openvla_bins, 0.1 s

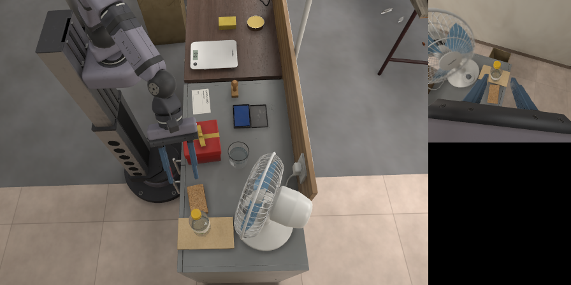R -89 96 908, 15 88 46, -98 18 -2, 61. Camera 1162, -6 -44 -89

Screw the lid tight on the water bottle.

128 127 128 127 128 127 122
